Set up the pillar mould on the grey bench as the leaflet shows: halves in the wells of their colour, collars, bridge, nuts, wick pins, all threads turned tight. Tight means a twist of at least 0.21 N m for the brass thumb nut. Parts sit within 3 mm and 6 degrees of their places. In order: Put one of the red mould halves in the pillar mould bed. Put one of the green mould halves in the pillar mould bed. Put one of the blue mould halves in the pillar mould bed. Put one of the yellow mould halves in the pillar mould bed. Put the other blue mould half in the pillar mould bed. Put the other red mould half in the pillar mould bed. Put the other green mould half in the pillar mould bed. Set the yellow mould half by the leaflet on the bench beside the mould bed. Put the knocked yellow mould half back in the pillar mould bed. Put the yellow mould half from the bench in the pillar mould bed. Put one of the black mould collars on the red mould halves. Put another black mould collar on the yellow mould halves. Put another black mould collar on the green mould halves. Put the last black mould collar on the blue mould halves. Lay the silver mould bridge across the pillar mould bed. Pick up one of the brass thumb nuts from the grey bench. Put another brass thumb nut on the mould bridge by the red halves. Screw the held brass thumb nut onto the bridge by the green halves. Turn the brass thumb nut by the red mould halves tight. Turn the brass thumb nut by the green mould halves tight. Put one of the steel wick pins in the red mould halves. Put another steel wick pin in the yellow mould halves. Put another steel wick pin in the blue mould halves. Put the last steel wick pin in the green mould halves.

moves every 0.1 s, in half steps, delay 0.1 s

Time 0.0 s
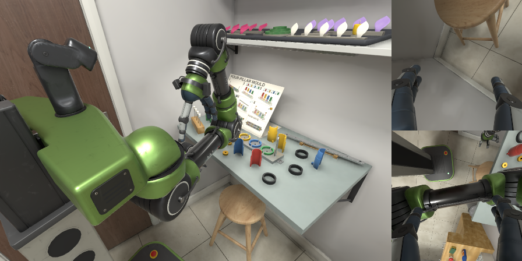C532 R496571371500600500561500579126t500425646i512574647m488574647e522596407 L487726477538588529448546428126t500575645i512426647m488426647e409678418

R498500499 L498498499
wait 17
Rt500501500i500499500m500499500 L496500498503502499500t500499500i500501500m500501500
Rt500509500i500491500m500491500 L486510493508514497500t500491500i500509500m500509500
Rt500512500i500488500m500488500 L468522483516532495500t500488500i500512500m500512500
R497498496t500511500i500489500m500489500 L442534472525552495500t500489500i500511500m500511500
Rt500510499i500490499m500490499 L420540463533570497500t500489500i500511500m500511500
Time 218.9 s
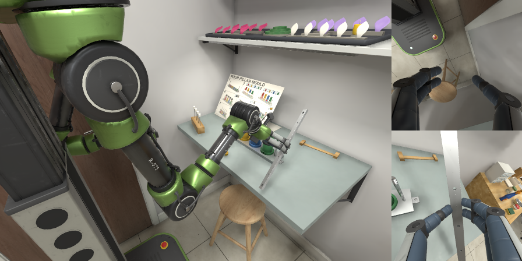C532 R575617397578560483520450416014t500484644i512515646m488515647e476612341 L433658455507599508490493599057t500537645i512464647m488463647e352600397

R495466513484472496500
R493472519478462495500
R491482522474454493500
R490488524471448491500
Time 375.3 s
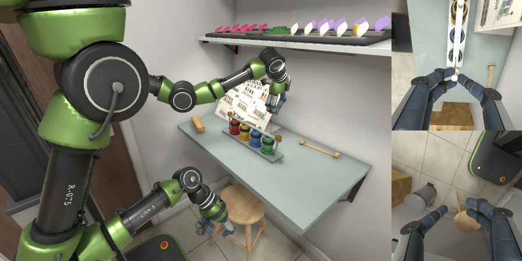C532 R506658341510599503413507548034t500474646i512525646m488525647e420599292 L579596436501600503584497554001t500509645i512488646m488494646e481567422

L490504511496500498500
L492506507
L495510504
L497512501
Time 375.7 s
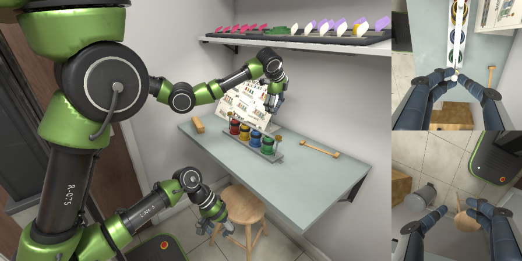C532 R506658341510599503413507548034t500474646i512525646m488525647e420599292 L578597438502600501584498554001t500509645i512488646m488494646e480569423

L497512501
L497512501
L497510501
hold
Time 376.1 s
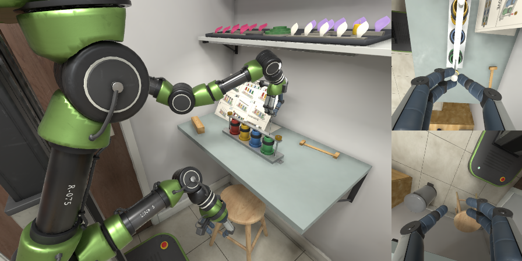C532 R506658341510599503413507548034t500474646i512525646m488525647e420599292 L579599438502600501584498554001t500509645i512488646m488494646e480569423

hold
hold
hold
L497518501
L499538502499500502500
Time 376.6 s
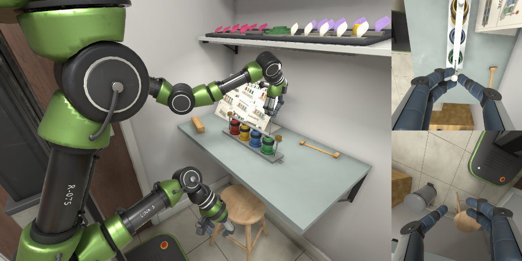C532 R506658341510599503413507548034t500474646i512525646m488525647e420599292 L579600438502600501584498554001t500509645i512488646m488494646e480570423

L498556504
L498564504499500502500
L498570504499500502500
L498570504
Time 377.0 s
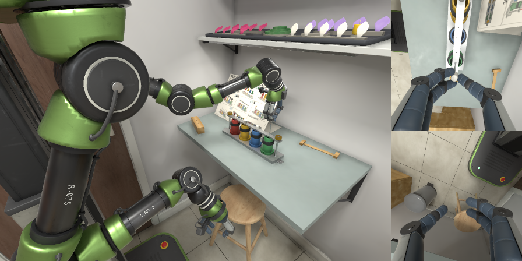C532 R506658341510599503413507548034t500474646i512525646m488525647e420599292 L579609438501600501584499554001t500509645i512488646m488494646e479571423

L499562502497500501500
L499552502
L499534502
L497518501500500500500
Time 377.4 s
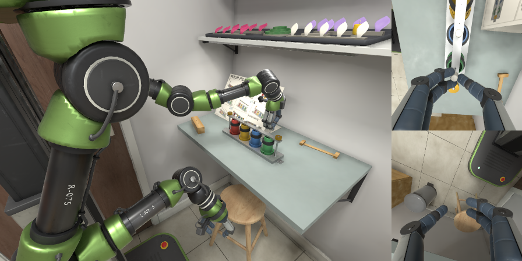C532 R506658341510599503413507548034t500474646i512525646m488525647e420599292 L579618438500600500584500554001t500509645i512488646m488494646e478572423

hold
hold
hold
hold
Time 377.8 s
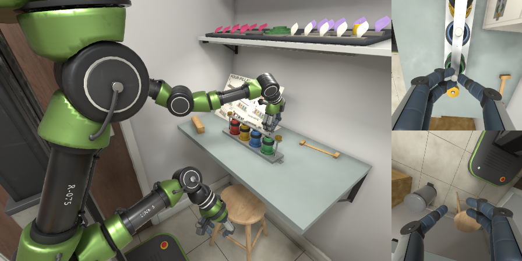C532 R506658341510599503413507548034t500474646i512525646m488525647e420599292 L579620438500600500584500554001t500509645i512488646m488494646e478572423

L497500501
L497504501
L497506501
L497508501
L497510501
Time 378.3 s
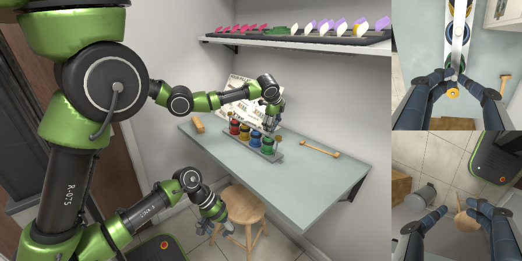C532 R506658341510599503413507548034t500474646i512525646m488525647e420599292 L579621438500600500584500554001t500509645i512488646m488494646e478572423

L497512501
L497512501
L497510501
L496508500
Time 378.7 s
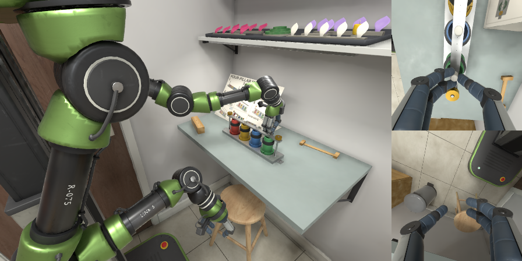C532 R506658341510599503413507548034t500474646i512525646m488525647e420599292 L579624438500600500584501554001t500509645i512488646m488494646e478572423

hold
hold
L497500501
hold
hold
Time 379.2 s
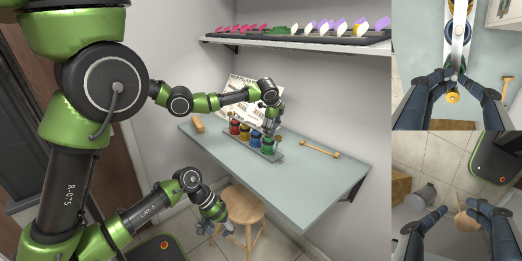C532 R506658341510599503413507548034t500474646i512525646m488525647e420599292 L579625438500600500584500554001t500509645i512488646m488494646e478572423

hold
Lt500497499i500506498m500501500
Lt500499500i500501500m500501500
Lt500502500i500499500m500498500
Lt500503500i500497500m500497500
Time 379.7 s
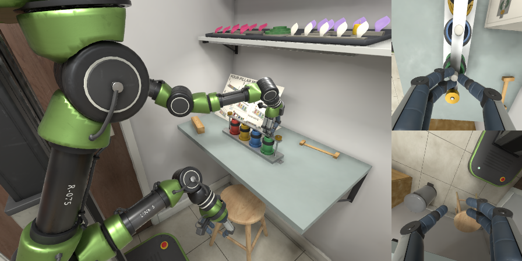C532 R506658341510599503413507548034t500474646i512525646m488525647e420599292 L579625438500600500584500554002t500509645i512487647m488494646e478572423

Lt500504500i500496500m500495500
Lt500509500i500492500m500489501
Li500492499m500487500
Li500496499m500491500
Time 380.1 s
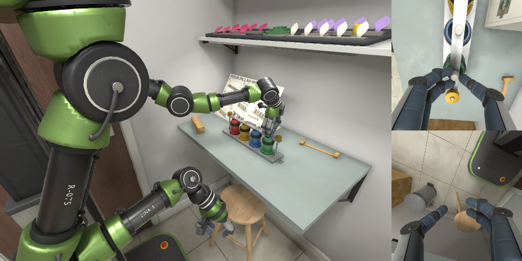C532 R506658341510599503413507548034t500474646i512525646m488525647e420599292 L579625438500600500584500554014t500516645i512482647m488487646e478572423

Lt500503500i500501500m500496500
Li500502500
L495484502
L492460503
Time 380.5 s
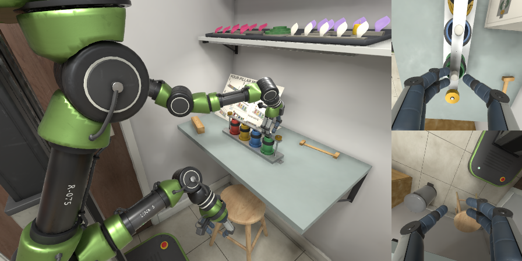C532 R506658341510599503413507548034t500474646i512525646m488525647e420599292 L579625438500600500584500554023t500520645i512480646m488481646e478572423

L471446508500494500500
L434448513500484500500
L393470519498476499500
L359498523497470501500
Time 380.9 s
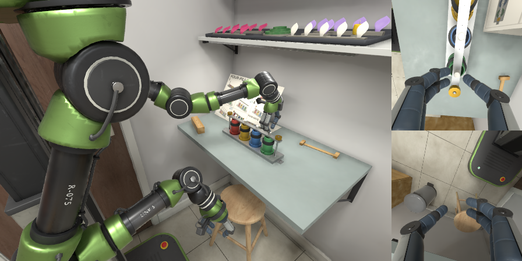C532 R507658341510599503413507548034t500474646i512525646m488525647e420599292 L576618439500600500583500556023t500520645i512480646m488481646e476575424

L340522525496466503500
L331538525495464502500
L330546524494464503500
L328550523494464503500
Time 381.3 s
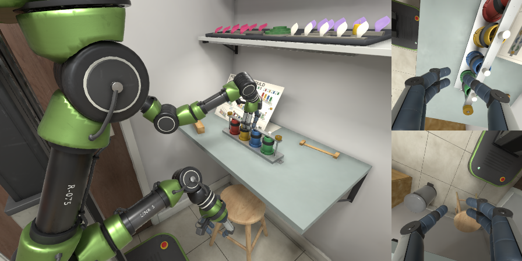C532 R506658341510599503413507548034t500474646i512525646m488525647e420599292 L550620443501600498570501571023t500520645i512480646m488481646e454597424

L329552521494464503500
L330554519495464504500
L330554519495464504500
L330554519496464503500
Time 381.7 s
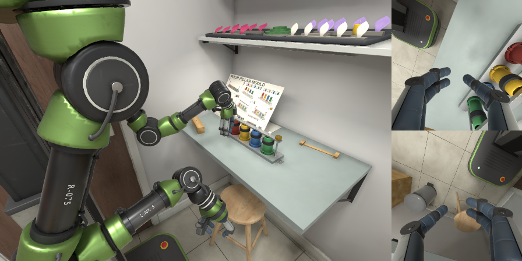C532 R506658341510599503413507548034t500474646i512525646m488525647e420599292 L527628446501600495557504582023t500520645i512480646m488481646e438606424

L328552518499464502500
L329552517502464501500
L330552515504464500500
L330554515505464498500
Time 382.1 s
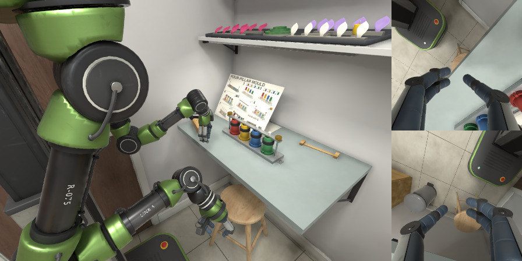C532 R506658341510599503413507548034t500474646i512525646m488525647e420599292 L497637450502600494537505593023t500520645i512480646m488481646e408615420

L331554513507464499500
L331552513508464497500
L330552510508464497500
L332552511509464496500
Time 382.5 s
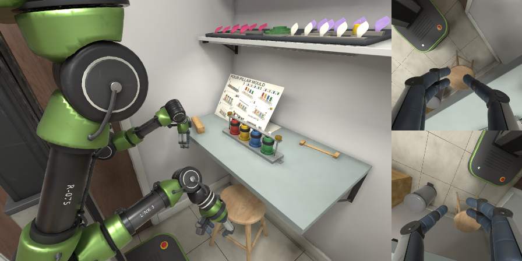C532 R506658341510599503413507548034t500474646i512525646m488525647e420599292 L470646452504600498518501598023t500520645i512480646m488481646e381613413

L337550510511464497500
L349546509511466497500
L369540508508472497500
L395532506506478497500
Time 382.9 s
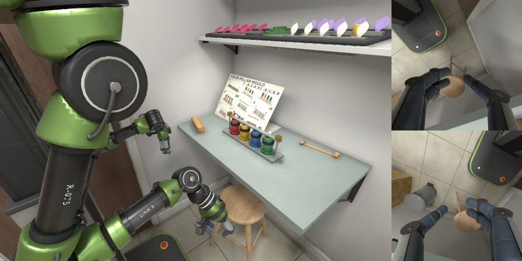C532 R506658341510599503413507548034t500474646i512525646m488525647e420599292 L447653454506600503500496600023t500520645i512480646m488481646e363607406

L428522503505486498500
L461512502
L484506501502496501500
hold
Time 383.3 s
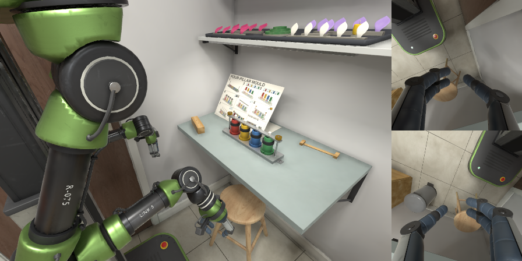C532 R506658341510599503413508548034t500474646i512525646m488525647e420599292 L433657454507599507491494599023t500520645i512480646m488481646e353600397

hold
L500500500
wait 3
L502502501
hold
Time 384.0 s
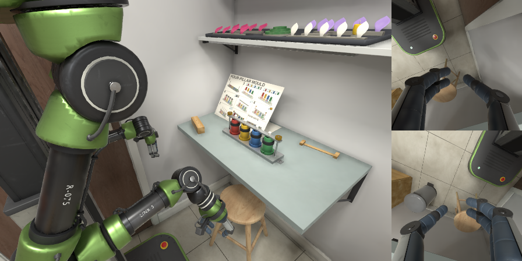C532 R506658341510599503413508548034t500474646i512525646m488525647e420599292 L433657455507599507490493599023t500520645i512480646m488481646e353600397

hold
L502500501
hold
hold
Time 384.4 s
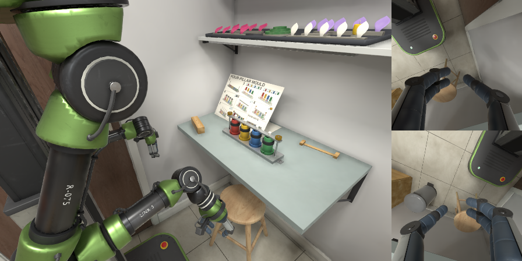C532 R506658341510599503413508548034t500474646i512525646m488525647e420599292 L433658455507599507490493599023t500520645i512480646m488481646e353600397

hold
hold
hold
hold
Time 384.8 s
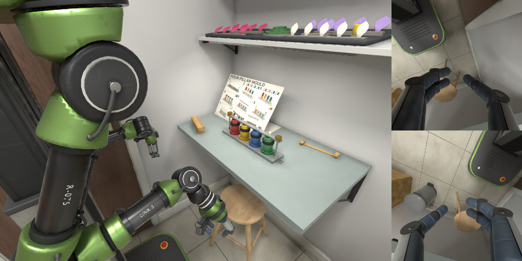C532 R506658341510599503413508548034t500474646i512525646m488525647e420599292 L433658455507599507490493599023t500520645i512480646m488481646e353600397

done
